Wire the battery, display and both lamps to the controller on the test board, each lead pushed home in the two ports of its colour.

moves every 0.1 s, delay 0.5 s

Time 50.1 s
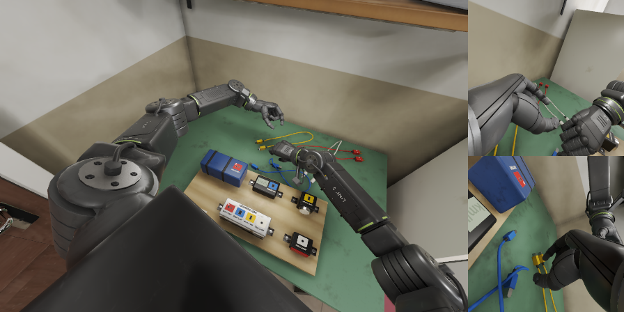C554 R543641353500590544423472557010t513523604i513556604m505536561r492534555l482533549e581596252 L541615371540550423410509458015t513480605i513441605m505464562r492466555l482467549e457580339 E540553

R490497496503511525500
R490497496501512525500
R490497496500513524500
R489497496499514523500
R489497496498515522500
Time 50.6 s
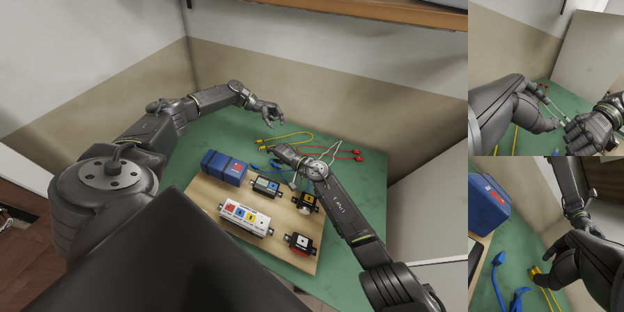C554 R538639353474582551442445560015t512520605i513559605m505537562r492534556l482533550e577605246 L541615371540550423410509458015t513480605i513441605m505464562r492466555l482467549e457580339 E540553

R488497495496516522500
R488497496495516521500
R486496497494516520500e522488504
R486497497493516519500e537473515
R488499496491517518500
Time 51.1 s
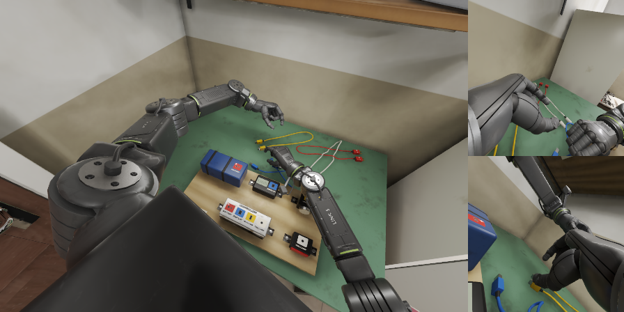C554 R534638352460572557470431566016t512520604i513559605m505537562r492534556l482533550e570613240 L541615371540550423410509458015t513480605i513441605m505464562r492466555l482467549e457580339 E540553

R491503494489517518500
R492506495486517516500
R491507496484517515500
R491508497483516514500
R492509497482515513500e497489515
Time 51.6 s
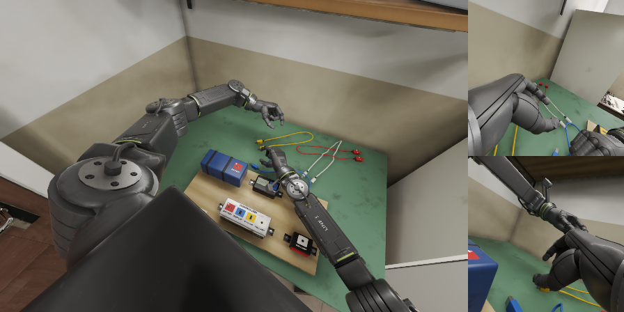C554 R528637352453563562507433574016t512520604i513559605m505537562r492534556l482533550e572613239 L542615371540550423410509458015t513480605i513441605m505464562r492466555l482467549e458581339 E540553

R494511497481514512500
R496510498480514512500
R497510499479513511500
R499510499478512511500
R499511500478511510500
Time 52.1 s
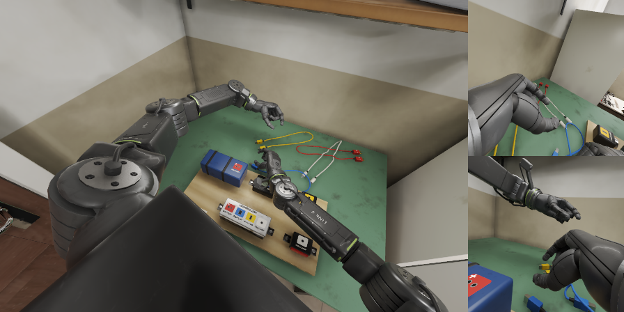C554 R525639351453564561538452579016t512520604i513559605m505537562r492534556l482533550e578606245 L541615371540550423410509458015t513480605i513441605m505464562r492466555l482467549e458581339 E540553

R500513500478510509500e492485518
R500517500483507506500e491490515
R500521499e490496509
R500518498
hold
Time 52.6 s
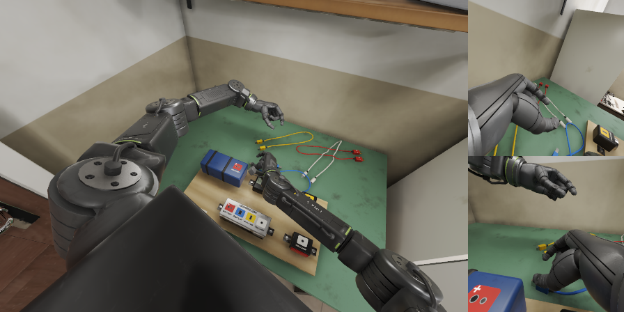C554 R523643350452572551557482580016t512520604i513559605m505537562r492534556l482533550e576602250 L541615371540550423410509458015t513480605i513441605m505464562r492466555l482467549e458581339 E540553

hold
hold
hold
hold
R502504502497500501500t500505500i500496500
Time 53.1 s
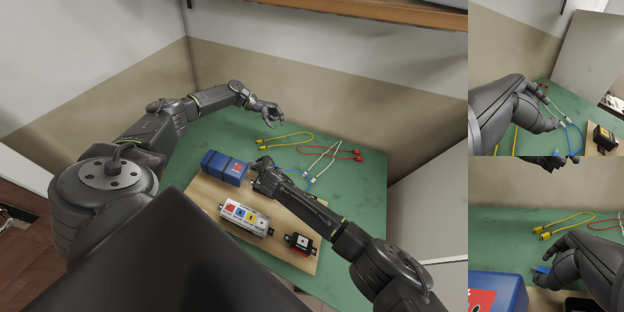C554 R523651350451576541564500577016t512520604i513559605m505537562r492534556l482533550e573600254 L542615371540550423410509458015t513480605i513441605m505464562r492466555l482467549e458580339 E540553

R504509504495499502500
R505514504493499502500t500505500i500495500
R504515503493499503500t500504500i500495500
R502512501495500502500t500504500i500495500
R501506500497500501500t500504500i501495500
R500502499t500504500i501495500
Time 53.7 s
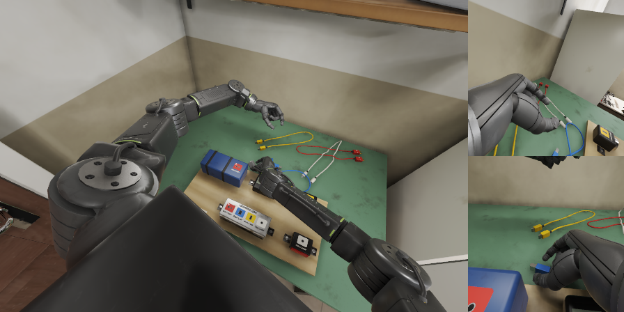C554 R523652351450577540564501577013t513522604i513557605m505537562r492534556l482533550e572600254 L542615371540550423410509458015t513480605i513441605m505464562r492466555l482467549e458581339 E540553

Rt500499500i500498500
Rt501508498i501492498m500500499r500500499l500500499
Rt501516495i502485494m500500497r500500497l500500498
Rt502521493i503481492
Rt501514495i502487495m500500497l501500498
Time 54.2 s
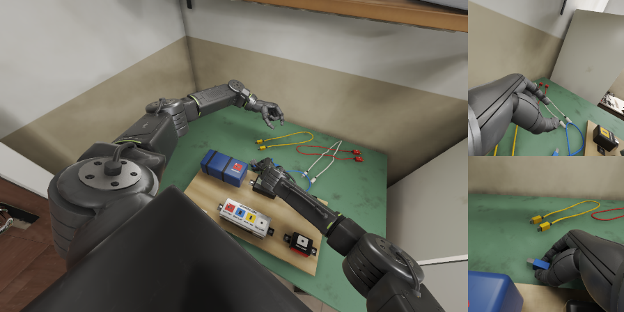C554 R524657352448578534563508577004t513527604i513551605m505537562r492534556l482533550e570599256 L542615371540550423410509458015t513480605i513441605m505464562r492466555l482467549e458580339 E540553

Rm500500497r500500498l501500498
Rt502514495i499486494r500500498
R500499498t502515495m500500497r500500498l500500498
Rt502516495i503485494r500500498l500500498
Rm500500498r500500498
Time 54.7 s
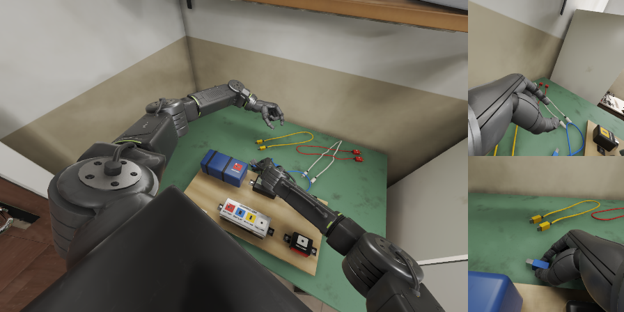C554 R525657352448579534563509577001t513529605i517549606m505537560r492534553l482533548e570599257 L542615371540550423410509458015t513480605i513441605m505464562r492466555l482467549e458581339 E540553

Rt502517494m500500498r500500498l500500498
Ri501484493m500500498r500501498l500501498
Rt502517494
Rm500501499
Rt502518494i500483493m500501499r499501499l500501499
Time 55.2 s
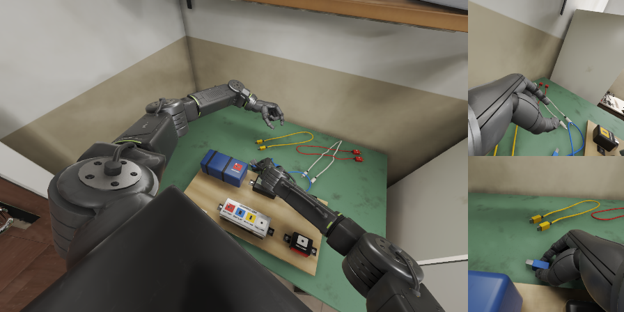C554 R524657352448578534563509577002t512528604i515548605m505537556r492534550l482533545e570599256 L542615371540550423410509458015t513480605i513441605m505464562r492466555l482467549e458580339 E540553

Rt503518493
hold
Rt503519493i501481492r500501499
hold
Rt503520492
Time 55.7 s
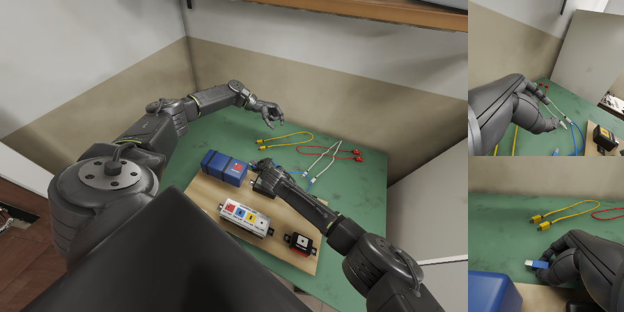C554 R524657352448578534563509577002t512529604i517548605m505537553r492535548l482534543e570599256 L542615371540550423410509458015t513480605i513441605m505464562r492466555l482467549e458581339 E540553

Ri500480491
hold
hold
hold
hold
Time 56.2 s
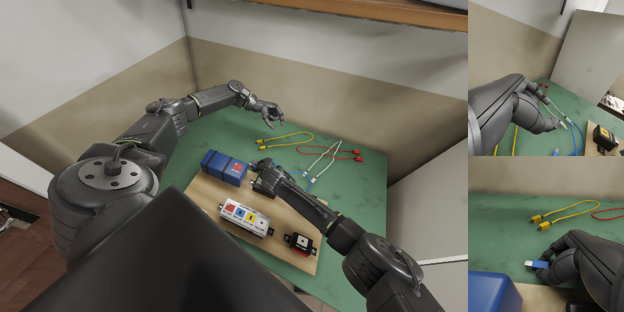C554 R524657352448578534563509577001t512529604i517548606m505538553r492536547l482535543e570599256 L542615371540550423410509458015t513480605i513441605m505464562r492466555l482467549e458581339 E540553

hold
hold
hold
hold
hold
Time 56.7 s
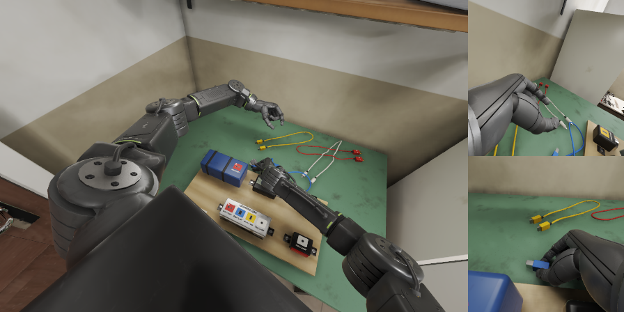C554 R524657352448578534563509577002t511529604i514548606m505538553r492536547l482535543e570599256 L542615371540550423410509458015t513480605i513441605m505464562r492466555l482467549e458581339 E540553

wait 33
R500483498
R500468498500499499500
R500461499502496494500
R499465499503491489500
R498472499505487484500e507490504
R498476499505485481500e505492504
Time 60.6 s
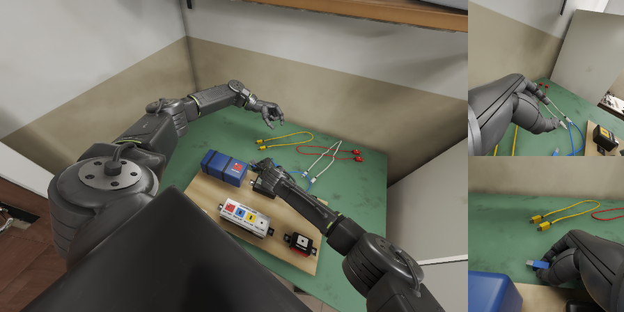C554 R524657352448578534563509577002t511529604i514548606m505538553r492536547l482535543e570599256 L542615371540550423410509458015t513480605i513441605m505464562r492466555l482467549e458581339 E540553

R498479499506485480500e503494503
R498479499506485479500e503495502
R499480498506485479500e504493503
R498480498506484479500e505491504
R499481496506484479500e506493502
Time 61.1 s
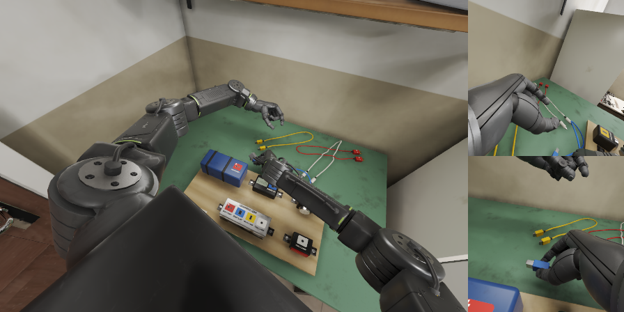C554 R524645352455583532557499582002t511529604i514548606m505538553r492536547l482535543e574594258 L541615371540550423410509458015t513480605i513441605m505464562r492466555l482467549e457581339 E540553

R500481495506484479500e507493501
R501482493506484479500e508494499
R501483491506484479500e508497497
R502485489506484479500
R503486487506484480500
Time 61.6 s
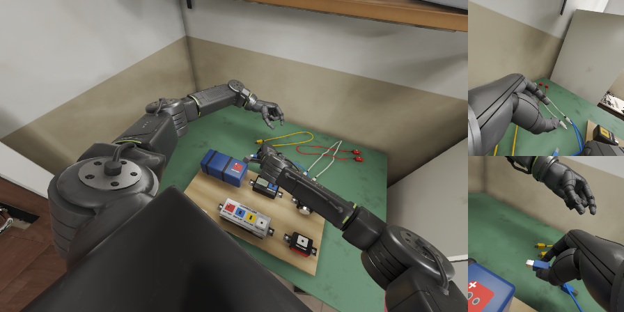C554 R524638352471590531538481591002t511529604i514548606m505538553r492536547l482535543e576592258 L541615371540550423410509458015t513480605i513441605m505464562r492466555l482467549e457580339 E540553

R505489485506484480500
R505491483506484480500
R506494482506484479500
R506496482506484479500
R506498482506485479500
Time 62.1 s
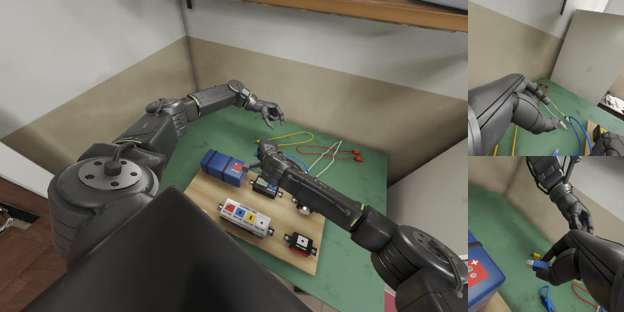C554 R525631349492593535507466594002t511529604i514548606m505538553r492536547l482535543e580590258 L541615371540550423410509458015t513480605i513441605m505464562r492466555l482467549e458580339 E540553

R506499481506485479500
R506499481506485479500e515485496
R506499481506484479500e515483497
R507499481506484479500
R507500481505484479500
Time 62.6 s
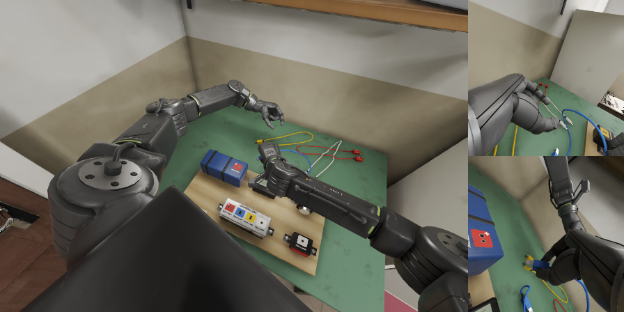C554 R528629344508590542480460589002t511529604i514548606m505538553r492536547l482535543e586585256 L541615371540550423410509458015t513480605i513441605m505464562r492466555l482467549e457581339 E540553

R507500481505484479500
R507500480505484479500
R507501480506484480500
R508501481506485480500
R508503481506485479500e510485496
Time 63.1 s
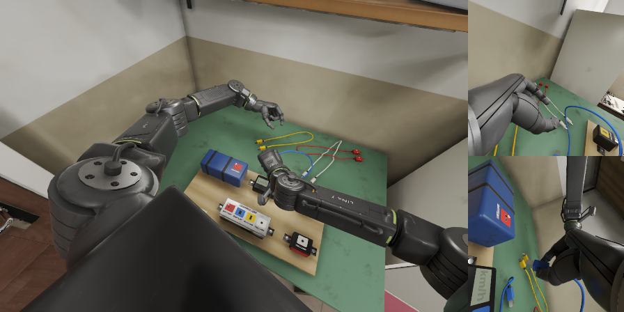C554 R531628337524581554449463578002t511529604i514548606m505538553r492536547l482535543e592580254 L541615371540550423410509458015t513480605i513441605m505464562r492466555l482467549e457580339 E540553

R508505481506485480500e509491494
R507512481505487483500e509503489
R507519482503490487500e507513486
R506525486502494492500e503519487
R503527491
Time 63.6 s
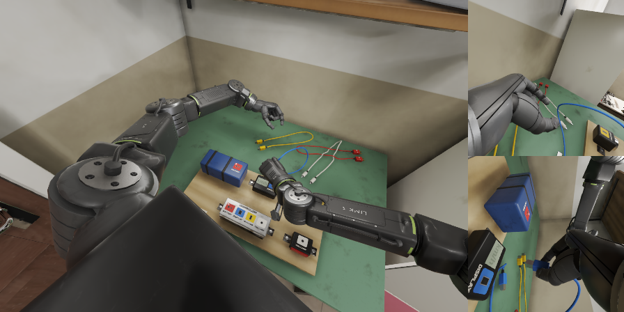C554 R534628330532568566425475562002t511529604i514548606m505538553r492536547l482535543e597575252 L541615371540550423410509458015t513480605i513441605m505464562r492466555l482467549e457580339 E540553

R502521496
hold
R500505498
hold
hold
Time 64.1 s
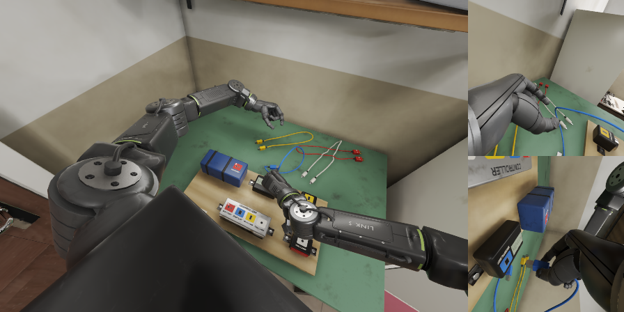C554 R536633325534558574414488549002t511529604i514548606m505538553r492536547l482535543e600576248 L541615371540550423410509458015t513480605i513441605m505464562r492466555l482467549e457580339 E540553

hold
hold
R500499499
hold
hold
R501501499501499500500
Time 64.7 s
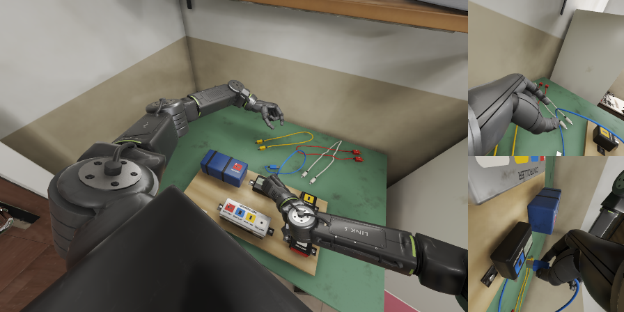C554 R537638324534558574413489548002t511529604i514548606m505538553r492536547l482535543e600580247 L541615371540550423410509458015t513480605i513441605m505464562r492466555l482467549e457581339 E540553

R503503499502497500500
R503505499
R502507499
R500508499
R500507499
R500505499
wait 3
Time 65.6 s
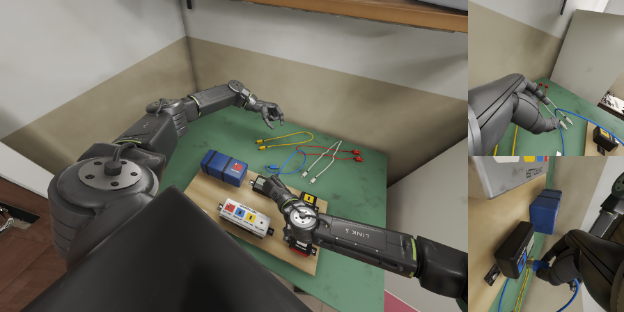C554 R537640324532557576412488546002t511529604i514548606m505538553r492536547l482535543e600581246 L541615371540550423410509458015t513480605i513441605m505464562r492466555l482467549e457581339 E540553

R500502499502500503500t504524490i504477489
R501503498504500506500t505527488i505474486
R502505497505500508500
R503506497505500508500i505473486
R503507497504500507500
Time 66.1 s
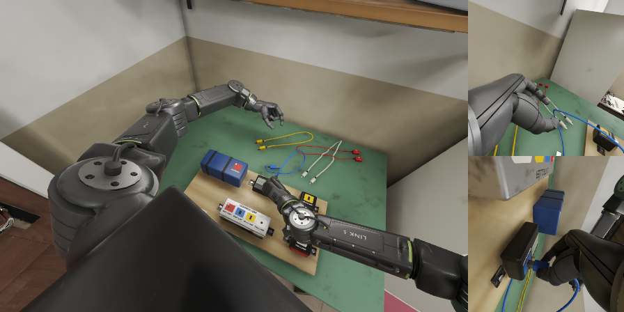C554 R537642325532556576412488546002t511529604i513549606m505538553r492536547l482535543e600583245 L541615371540550423410509458015t513480605i513441605m505464562r492466555l482467549e458581339 E540553

R503507498503500506500
R503508498502500505500
R502509498502500504500e498510493
R502509499e498508496
R502509499e497506498
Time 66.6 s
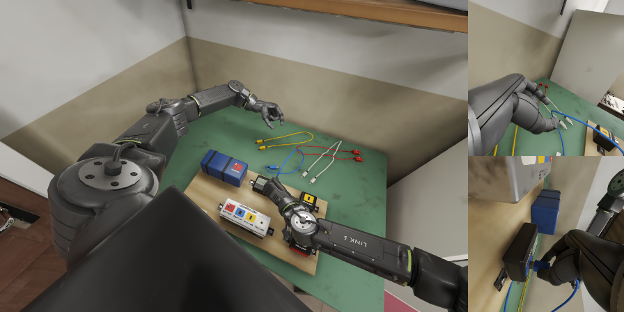C554 R537643324528555578413480545001t510529604i514548606m505538553r492536547l482535543e600588241 L541615371540550423410509458015t513480605i513441605m505464562r492466555l482467549e458581339 E540553

R502508499t510525489
R502506499
hold
hold
hold
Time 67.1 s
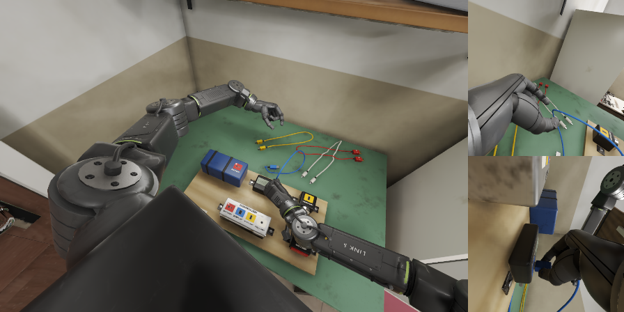C554 R538645324524554580415473544000t508531604i513549606m505538553r492536547l482535543e600592237 L542615371540550423410509458015t513480605i513441605m505464562r492466555l482467549e458581340 E540553

R501503500498500498500t509518493i504478490 Lt500501500i500499500
R501501501497500495500t503506499i501492498
R500500501495500493500t500499500i500501500
R499499501495500491500t500499500 L500500498501499501500
R498498500495500490500t501498500i500501500 L499505493503494504500
R497497497495500491500t501498500i500502500 L498511487505488508500
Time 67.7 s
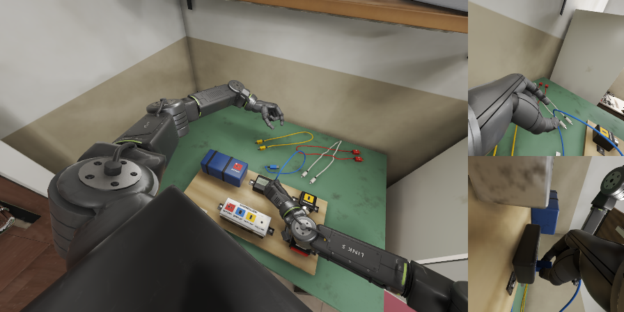C554 R538646325524554581415472544000t507532603i513550606m505538553r492536547l482535543e599593237 L542615372540550423410509458015t513480605i513441605m505464562r492466555l482467549e458581340 E540553

R495494490t501495500i499505499m500500501r500499501l500500501 L497515481507484511500
R494490482t503492500i499506499m500500503l501498502 L496517478508481512500
R491487470t504493500i499504499m500500504r500498505l500499503 L496517478508480513500
R490484461500499499500t504497501i500501500m500499507r500499504l501498504e511495490 L497518478508480513500
R490481458504494499500l500499505e515494484 L498518478508480513500
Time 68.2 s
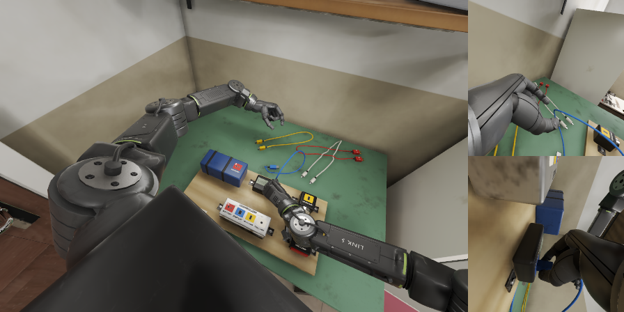C554 R538646324529556578413482545003t507529604i513552606m505538553r492536547l482535543e599589241 L541616371541551424410508457016t513481605i513440605m505464562r492466555l482467549e456580339 E540553

R493478460508489498500m500500503r500500502 L498518478508480513500
R498474469510484498500m500500502 L498517479508481512500
R504470478510481497500r500500502 L498515479507483511500
R514468487509479495500l500500501 L499515479507484510500
R524468492508477493500m500500501r500500502 L499517481508482511500
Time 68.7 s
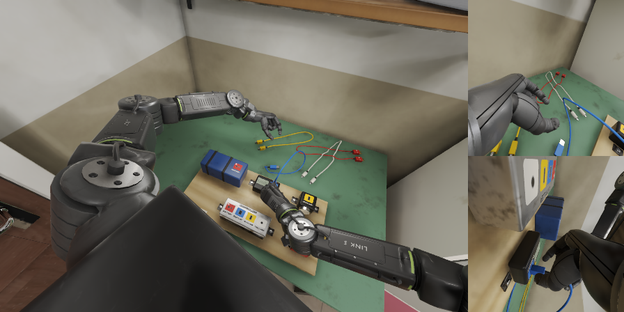C554 R536643319532556576412488546014t511521604i512558605m506538556r492534550l482534545e601585242 L541622365547563438421500439016t513481605i513440605m505464562r492466555l482467549e441576337 E540553

R535471494506476490500r500500502 L500518484509480511500
R545476494503477487500 L501519486510479512500
R553481493500479484500 L501520488510479512500
R559486493498482480500 L501522490509479512500
R561488493497486478500 L502525492509480512500
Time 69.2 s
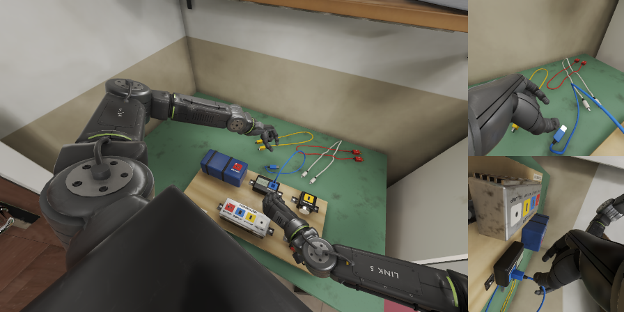C554 R534632306518547587405487527013t512522605i512557606m506537561r492534554l482532549e609580233 L540631357547578459440494420016t513481605i513440605m505464562r492466555l482467549e438568339 E540553

R559489493497491478500 L502527494508482511500e529523499
R553490494498495483500e507478474 L503529495506486509500
R545492495499498489500e504494473 L504528497
R532494496e502505476 L504523497
R519497497e501505485
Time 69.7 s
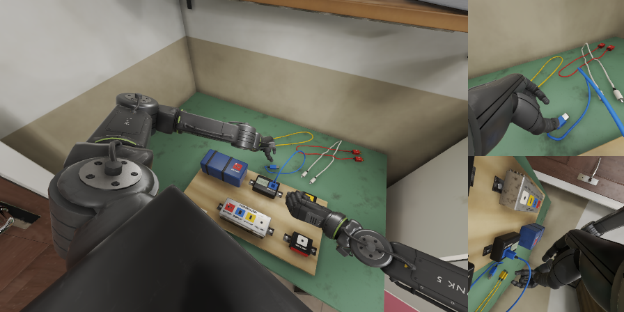C554 R550623305499542591400503497013t512522605i513557606m506537562r492534555l482532550e618568218 L539639353541589480464496407016t513481605i513440605m505464562r492466555l482467549e440577337 E540553

Re500503494
hold
hold
hold
hold
